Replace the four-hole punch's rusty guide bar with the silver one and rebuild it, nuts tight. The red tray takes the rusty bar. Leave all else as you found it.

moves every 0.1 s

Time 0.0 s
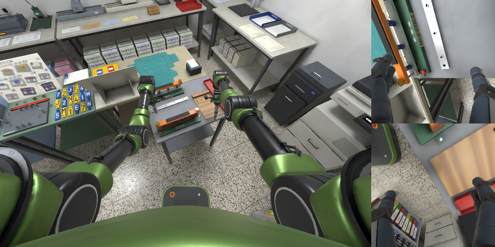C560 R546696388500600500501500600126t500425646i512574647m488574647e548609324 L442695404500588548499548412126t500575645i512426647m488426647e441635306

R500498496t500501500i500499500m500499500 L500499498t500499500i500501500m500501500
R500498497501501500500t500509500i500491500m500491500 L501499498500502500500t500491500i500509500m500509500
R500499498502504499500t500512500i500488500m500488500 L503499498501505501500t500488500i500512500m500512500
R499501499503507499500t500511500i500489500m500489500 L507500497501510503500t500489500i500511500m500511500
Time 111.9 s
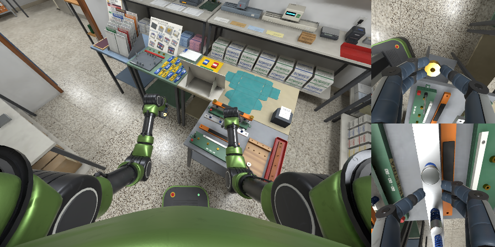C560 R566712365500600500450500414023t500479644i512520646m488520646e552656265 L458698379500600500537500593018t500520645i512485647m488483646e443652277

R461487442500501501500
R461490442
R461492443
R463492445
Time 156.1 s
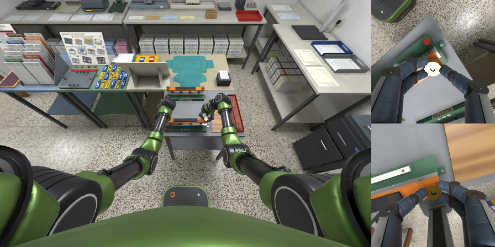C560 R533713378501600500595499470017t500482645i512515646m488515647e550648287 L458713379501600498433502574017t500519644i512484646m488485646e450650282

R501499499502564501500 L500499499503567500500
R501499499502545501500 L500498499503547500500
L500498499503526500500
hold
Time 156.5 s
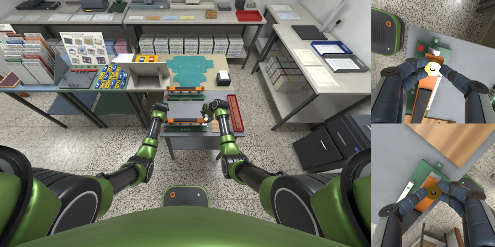C560 R533713379500600500564500423017t500482645i512515646m488515647e549652278 L457713379500600499486501599017t500519644i512484646m488485646e446653276

R501499499501503500500
hold
hold
Rt500516493i500491497m500488495 Lt500486495m500509497
R501499498501498500500t500508497i500496499m500494498 L500499499500498500500t500493498i500505498m500504499
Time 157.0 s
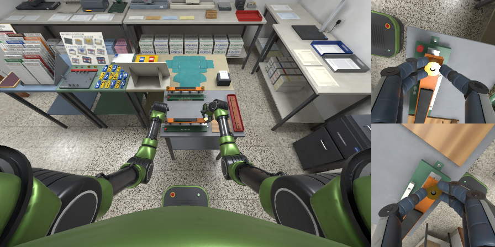C560 R533713379500600501562501422017t500482645i512515646m488516647e549652278 L457713379500600500489500599017t500519644i512484646m488485646e446653275

R501499498500496500500t500499500i500501500m500500501 L500499499500496500500t500501500i500499500m500499500
R500499498500492500500t500498500i500501500m500501500 L500499499500492500500t500502500i500498500m500499500
R500499499500484499500t500498500i500503500m500503500 L500499499500485500500t500503500i500498500m500497500
R500499499500467499500t500497500i500504500m500504500 L500499499500467500500t500503500i500497500m500496500
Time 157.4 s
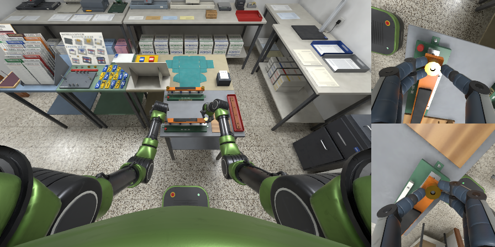C560 R533713379500600501568500427021t500479645i512517646m488517647e549651279 L457713379500600500481500598022t500521645i512482647m488483646e446653276

R500499499500448499500t500494500i500508500m500509500 L500500498500449500500t500505500i500493500m500492500
R500500499500435500500t500494500 L500499499500436501500t500506500
R500499499500429501500t500496500 L500499500500430501500
R499498499500427501500t500499500m500502499 L499498501500428501500t500501501i500498500
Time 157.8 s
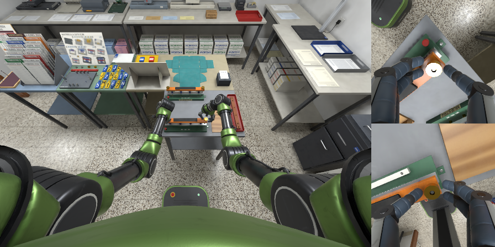C560 R534713379501600501598499481035t500473645i512524646m488525647e550647289 L457713379501600500427501569034t500527645i512476647m488476646e450650283

R499498499500426501500t500501500 L499498500500427501500
R499498499499426500500 L499498499500427502500
R499498498499426500500 L499498498499428502500t500499500
R499497498499426499500 L499498498499428501500
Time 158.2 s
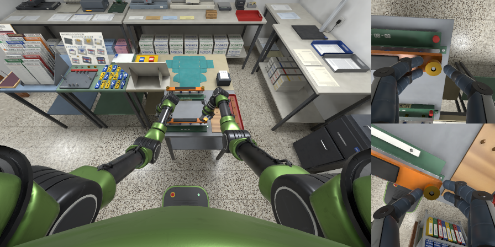C560 R533713379500600502586499551034t500473645i512525646m488525646e549636303 L457713379501600501400501505034t500527646i512475647m488475646e453641296

R499497497499426499500 L499498497499428500500
R499497497499426499500 L499497497499428500500
R499497496499426499500 L499497497498428500500
R500497496499426499500 L499497497498427500500
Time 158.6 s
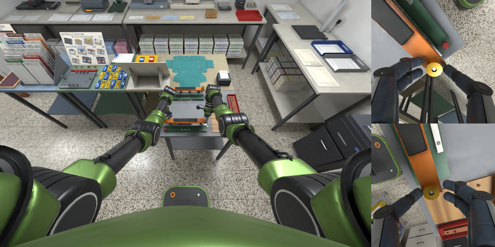C560 R533713379499600502511498599034t500474645i512525646m488525646e543623315 L457713379500600501434501424034t500526646i512475647m488475646e453629310

R500497496499426498500 L499497496499427499500
R500497496500426498500 L499497496499427499500
R501497496500426498500 L500497495499428499500
R501498496501426498500 L500497496499428499500
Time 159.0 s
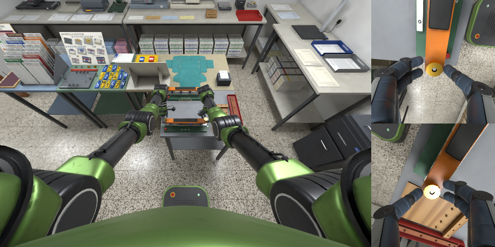C560 R533713378498600501434498575034t500474645i512525646m488525646e538628310 L457713378499600500510500400034t500526646i512475647m488475646e448623316

R501498497501426498500 L501498496500427499500
R501499498501426498500 L501498497500427499500
R501499498502426498500 L501499498501427498500
R501499499502426498500 L501498498501428498500
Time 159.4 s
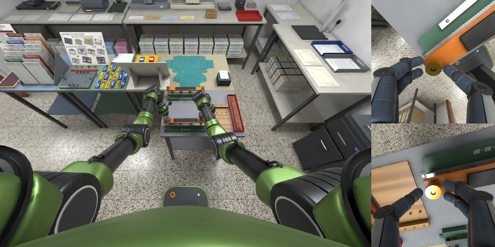C560 R534713378498600500400498503034t500474645i512525646m488525646e537640296 L457713379498600500579501438034t500526646i512475647m488475646e442635305

R501499499502426498500 L501499498501428498500
R501498499502426499500 L501498499501427499500
R501498499502426499500 L501499499501427499500
R501499500502427500500 L502499499501428499500
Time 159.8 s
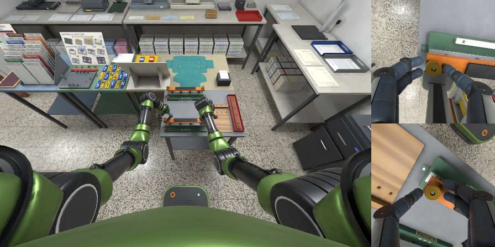C560 R534713378499600498430499429034t500474645i512525646m488525646e541649282 L457713379499600499599501515034t500526646i512475647m488475646e440646290

R501499501503431500500 L502499499501430499500
R501498502503449500500 L501499500502431500500
L500498500502432500500
L501498501503449500500
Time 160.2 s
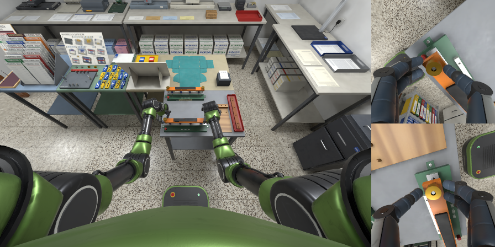C560 R534713379501600500485500401034t500474645i512525646m488525646e545653276 L457713379500600498560502580034t500526646i512475647m488475646e442652279

L501498501503470500500
hold
hold
hold
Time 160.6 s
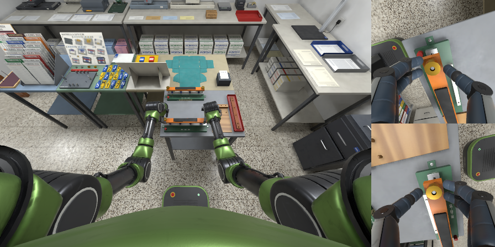C560 R534713379500600501488501401034t500474645i512525646m488525646e545653275 L457713379500600500537499593034t500526646i512475647m488475646e443653276

L500499499500499500500
hold
hold
hold
Rt500505500i500496500m500496500 Lt500495500i500505500m500504500
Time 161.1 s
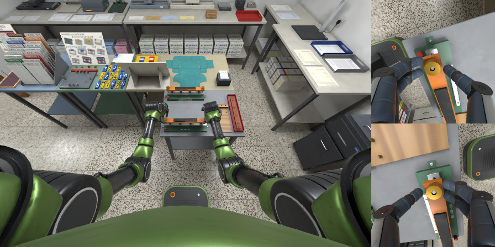C560 R534713379500600501488501401034t500474645i512525646m488525646e545653275 L457713379500600500536500593034t500526646i512475647m488475646e443653276

hold
Rt500505500i500496500 Lt500495500i500505500m500504500
Rt500505500i500496500m500496500 Lt500495500i500505500m500504500
Rt500505500i500496500m500496500 Lt500495500i500505500m500504500
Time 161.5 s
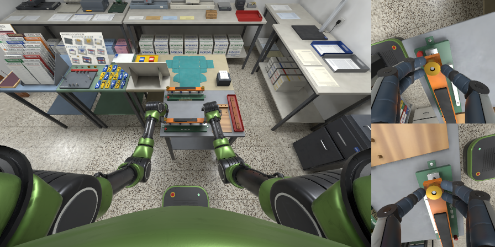C560 R534713379500600501488501401025t500479645i512521646m488521646e545653275 L457713379500600500536500593024t500521646i512480647m488479646e443653276

Rt500505500i500496500 Lt500499500i500505500m500504500
Rt500499500i500496500m500496500 Li500501500m500504500
R500499498500499500500t500501499i500501500m500501500 Lt500496499i500502499m500501500
Rt500507498i500497499m500497499 Lt500489496i500507497m500505498
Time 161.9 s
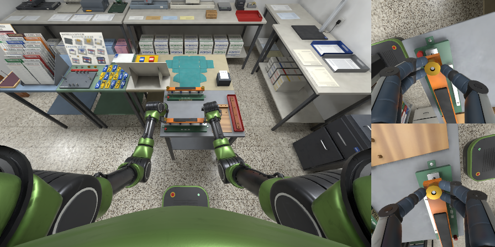C560 R534712379500600501488501401021t500480646i512518647m488519646e545653275 L457712379500600500536500593021t500520646i512482647m488482647e443653276

Rt500514495i500493497m500493497 Lt500483494i500511496m500509497
Rt500518493i500488496m500488496 Lt500482493i500513496m500511496
Li500513496m500511496
R500499497500508500500t500515494 L500499497500509500500t500484494
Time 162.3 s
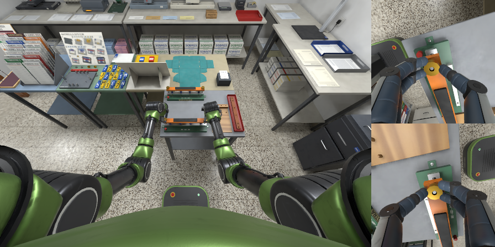C560 R534713379500600501488501401017t500483645i512517646m488518646e545653275 L457713379500600500536500593018t500518645i512483647m488482646e443653276

R500499497500527500500 L500499497500529500500
R500499497500547500500 L500499497500549500500
R500499497500561500500 L500499497500564500500
R500499497500568500500 L500499498500571499500
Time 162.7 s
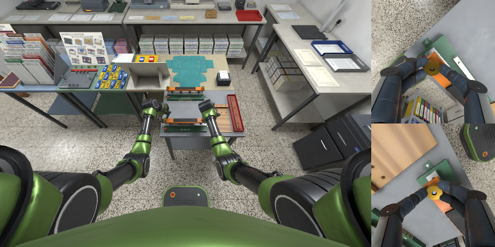C560 R533713378499600500443499418017t500483645i512516646m488517646e543651278 L457713378499600499578501563018t500518645i512483647m488483646e441651279

R500499498500570500500 L500499498500574499500
R500499498500571500500 L500499498500575498500
R500499498500571499500 L500499498500575498500
R500499498500571499500 L499499498500575498500
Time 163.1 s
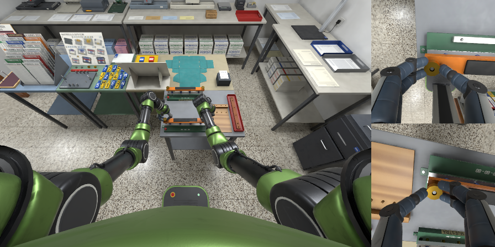C560 R534713379498600501402499482017t500483645i512516646m488517646e538645290 L457713379499600500599501485018t500518645i512483647m488483646e440644293

R500499499499571499500 L499499498499575499500
R500499499499571499500 L499499498499575499500
R500499499499571500500 L499499498499574500500
R500499499499571500500 L499499499499574500500
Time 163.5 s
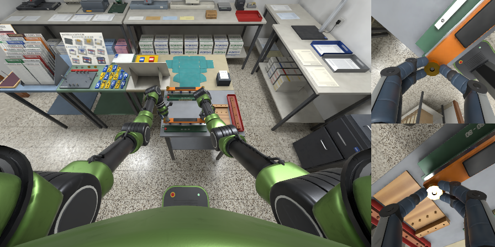C560 R533713379499600502418498557017t500483645i512516646m488517646e536634305 L457713379500600501556501417018t500518645i512484647m488483646e443632309

R500499499499571500500 L499499499499574500500
R500499499499571500500 L499499499499575500500
R500499500499571501500 L499499499499575501500
R500499500499571501500 L499499499499575501500
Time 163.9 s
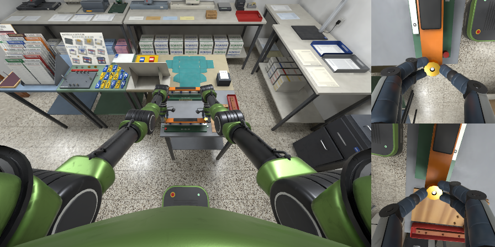C560 R533713379500600502482498598017t500483645i512516646m488517646e540622317 L457713379501600501477501403018t500519645i512484647m488483646e449622318

R501499500499571501500 L499499499500575501500
R501499500500571501500 L500499499500575501500
R501499499500571501500 L500499499500575501500
R501499499500571502500 L500499499501575502500
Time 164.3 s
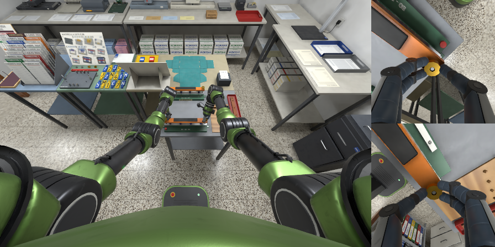C560 R533713379501600501557498582017t500482645i512516646m488517646e546628312 L457713379502600500413501451018t500519645i512484647m488483646e454632308

R501499499500571502500 L500499499501575502500
R501499499500571502500 L500499499501575502500
R501499499500571502500 L500499499501575501500
R501499499501571501500 L501499499501575501500
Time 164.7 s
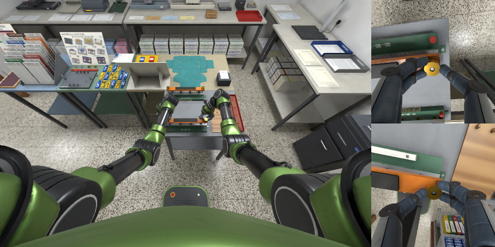C560 R533713379501600500598499518017t500482645i512516646m488517646e550641298 L457713379501600499405501531018t500519645i512484647m488483646e453644292

R502499499501571501500 L501499499501575501500
R502499499501571501500 L501499499502574500500
R502499498501570502500 L501499499502573500500
R501499498501564502500 L501499499502567500500
